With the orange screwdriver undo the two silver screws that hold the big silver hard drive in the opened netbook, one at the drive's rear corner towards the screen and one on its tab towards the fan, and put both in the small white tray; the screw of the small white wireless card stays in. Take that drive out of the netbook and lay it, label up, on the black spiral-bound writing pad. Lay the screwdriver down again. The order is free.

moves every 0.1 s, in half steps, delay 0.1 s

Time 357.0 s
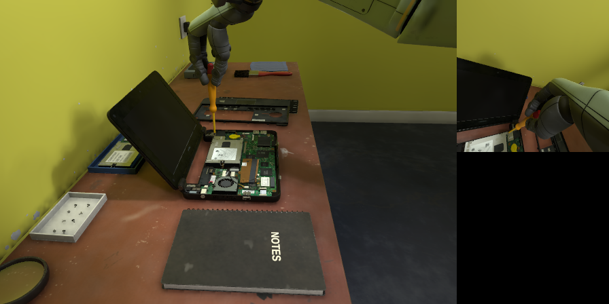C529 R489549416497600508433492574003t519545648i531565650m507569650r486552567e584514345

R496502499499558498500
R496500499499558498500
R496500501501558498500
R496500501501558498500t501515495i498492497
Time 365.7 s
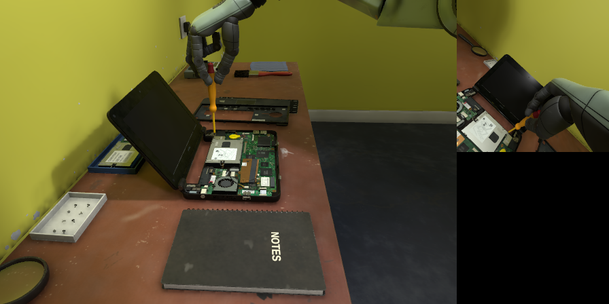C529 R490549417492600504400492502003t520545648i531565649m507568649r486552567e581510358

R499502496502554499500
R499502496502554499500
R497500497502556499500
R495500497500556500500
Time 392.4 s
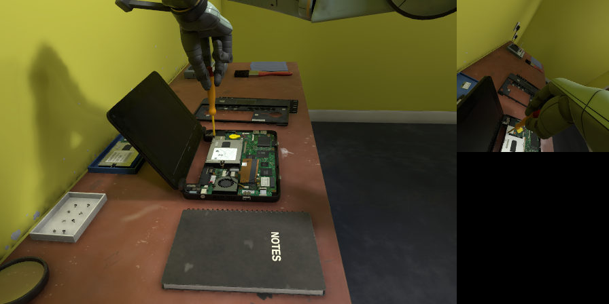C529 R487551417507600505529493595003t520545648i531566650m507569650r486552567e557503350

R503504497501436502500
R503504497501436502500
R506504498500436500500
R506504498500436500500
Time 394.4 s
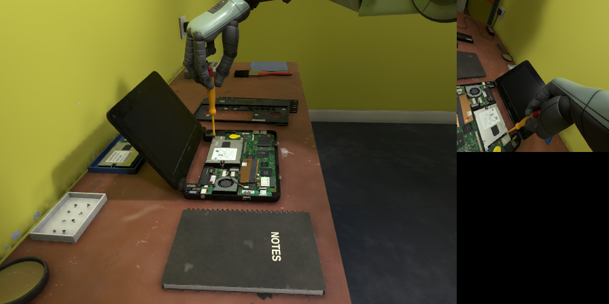C529 R489551417491600502411493455003t520545648i530566650m507569650r486552567e574504368

R501504504499436498500
R501504504498436499500
R501504502498442499500
R500504500499454498500
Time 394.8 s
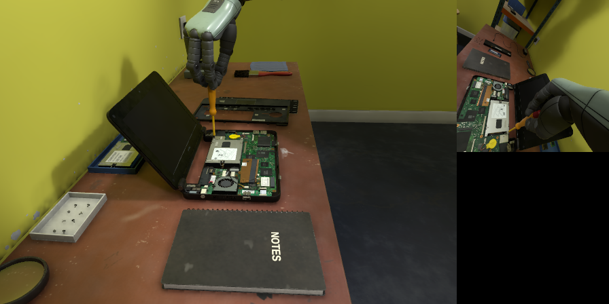C529 R490551417491600498442493419003t520545648i530566650m507569649r486552567e563492381

R500504500500472500500
R502504499500488500500
hold
hold
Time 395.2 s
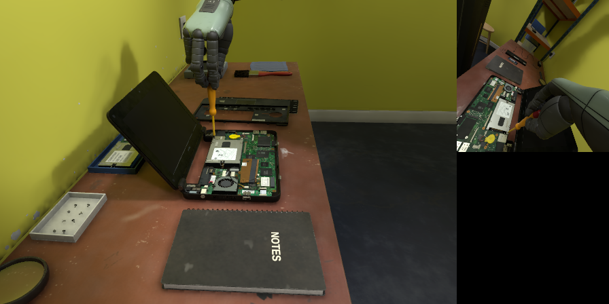C529 R489551417492600496463493408003t520545648i530566650m507569649r486552567e557485386

hold
R499498502
R501494502
R500492500500506500500
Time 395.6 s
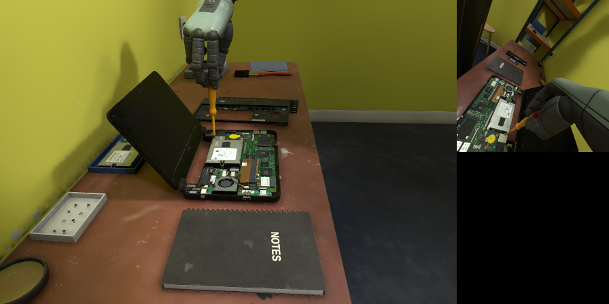C529 R489550417492600496463493407004t519545648i530566650m507569650r486552567e557485386

R500492500500514500500
R502494499500526500500
R501496498500538500500
R501498498500548500500
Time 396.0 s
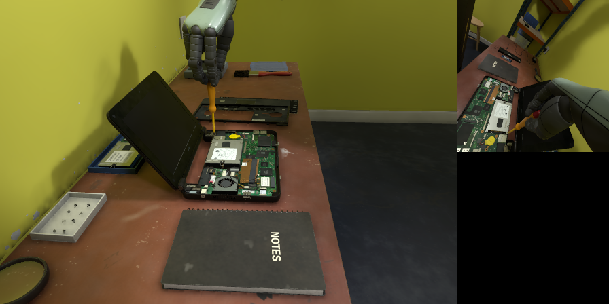C529 R490549418492600497449493414004t519545648i530566650m507569650r486552567e560488384

R501500498500556500500
R501500496498558501500
R501500496498558501500
R499502498501560502500
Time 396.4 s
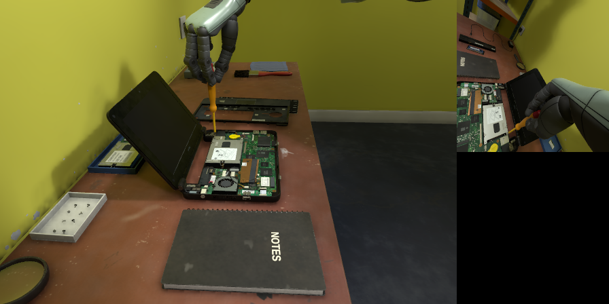C529 R490548417492600500418493443004t519545648i530566650m507569650r486552567e570500374

R499502498501560502500
R499500496500558500500
R499500496500558500500
R499502498502558501500
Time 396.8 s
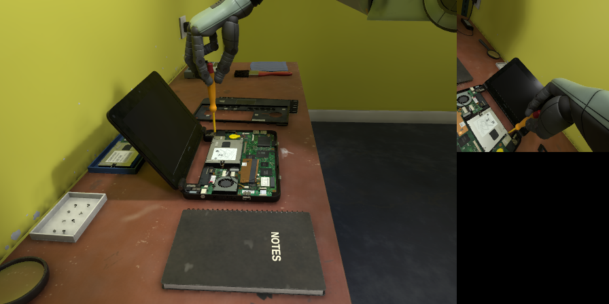C529 R489549417492600503401493485004t519545648i530566650m507569650r486552567e578508363

R497502497502560501500
R497500497502560499500
R497500497502558499500
R498500499502558499500
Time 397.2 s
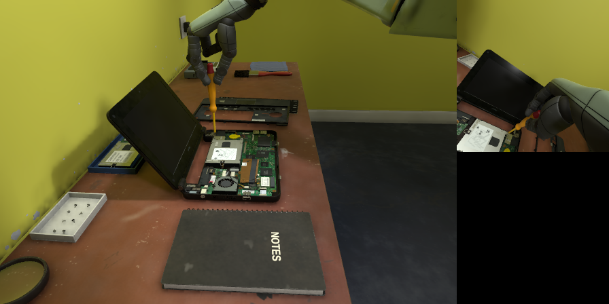C529 R489549416494600506405493530004t519545648i530566650m507569650r486552567e583513352

R498502499500558500500
R498502499500560500500
R495502497502560499500
R495500497501558498500
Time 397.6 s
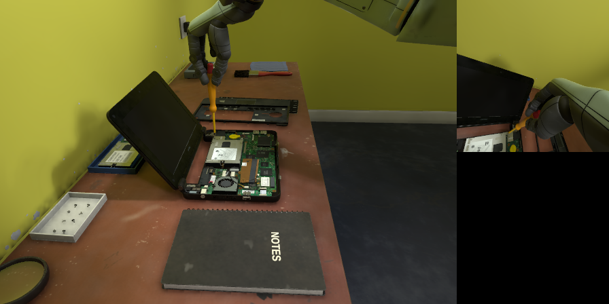C529 R489549416497600508428492569004t519545648i530566650m507569650r486552567e584514346

R496500499501558498500
R496500501501560498500
R496502501501560498500t501516494
R496500501499560498500
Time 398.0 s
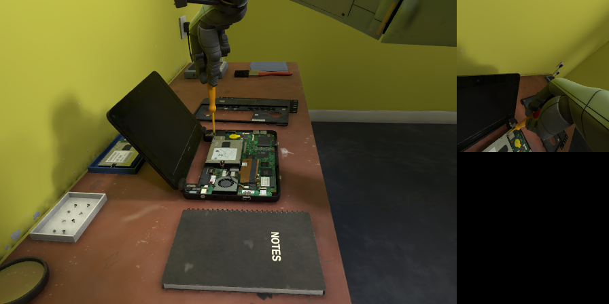C529 R488549416501600509465492593004t519545648i530566650m507569650r486552567e578513345

R496500501499560498500
R496500501499558498500
R498500501499558496500
R499500502499560496500
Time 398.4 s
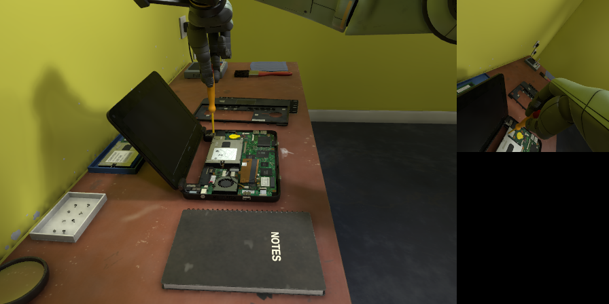C529 R488549416504600507509492599003t519545648i530566650m507569650r486552567e567508347

R497500503499558498500
R496500501499552498500
R498500501499544498500
R500500500499530498500
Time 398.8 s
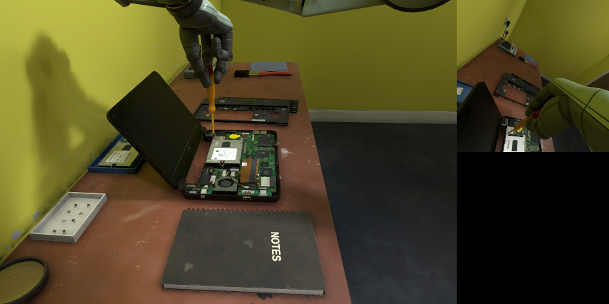C529 R487549417507600505549492587003t519545648i530566650m507569650r486552567e553500351

R502502501499518498500
hold
R500500500498502499500
hold
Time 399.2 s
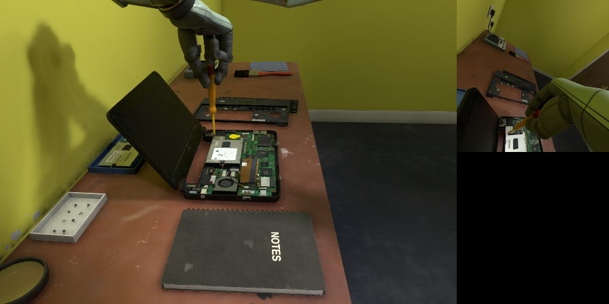C529 R487550417508600504559492580003t519545648i530566650m507569650r486552567e548496354

R500498500500500500500
hold
hold
R500504500
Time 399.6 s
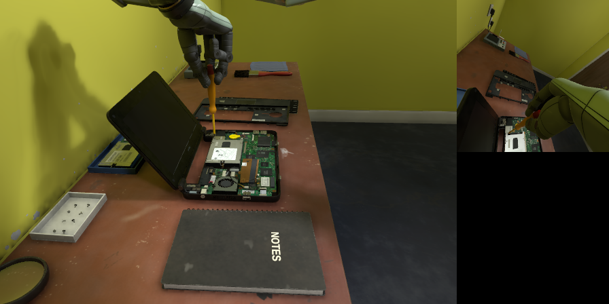C529 R487549417508600504559492580003t519545648i530566650m507569650r486552567e547495354

R498506501t502516494
hold
hold
hold
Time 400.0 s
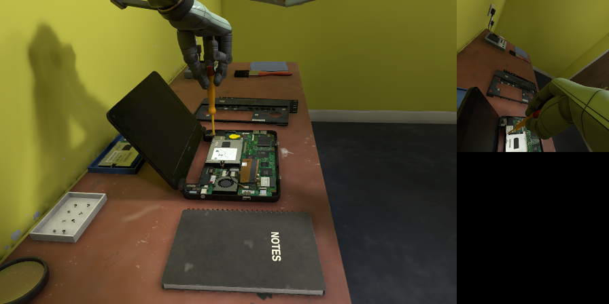C529 R487550417508600504559492580003t519545648i530566650m507569650r486552567e547495354

hold
hold
R501500502
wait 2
R502500499
hold
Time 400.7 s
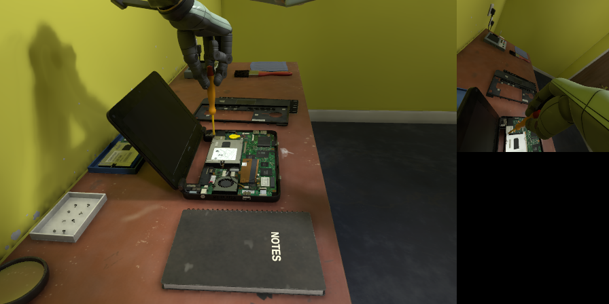C529 R487550417508600504559492580003t519545648i530566650m507569650r486552567e547495354

hold
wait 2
R500500500500498500500
hold
hold
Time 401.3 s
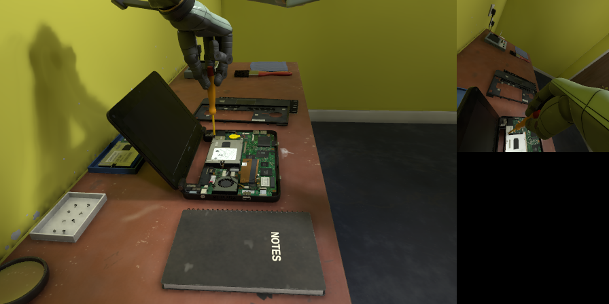C529 R487550417508600504558492581003t519545648i530566650m507569650r486552567e547495354

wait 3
R500498500500498500500
R500498500500496500500
hold
hold
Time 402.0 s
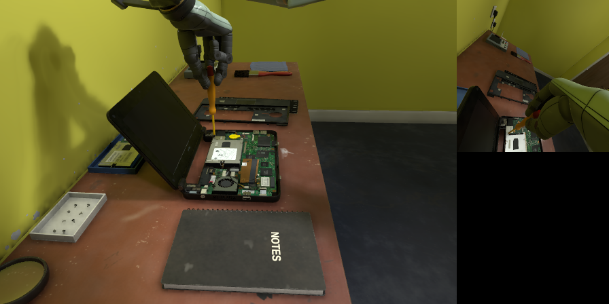C529 R487550417508600504557492582003t519545648i530566650m507569650r486552567e548496354

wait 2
Rt503516495
R500500500
hold
Rt502513496i499493497m500491496
Rt502510497i499494498m501493497
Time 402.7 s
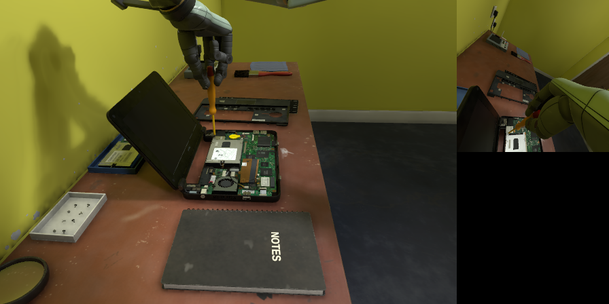C529 R487550417508600504557492582004t519545648i530566650m507569650r486552567e548496354

R499500498
Rm500492496
R499498498m500493496
hold
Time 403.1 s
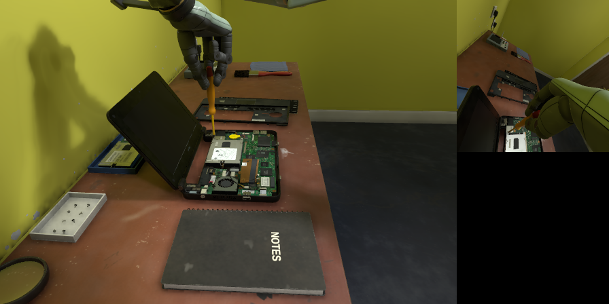C529 R487550417508600504557492582004t520544648i531566650m508569650r486552567e548496354

hold
R500500500
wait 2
R499500498
hold
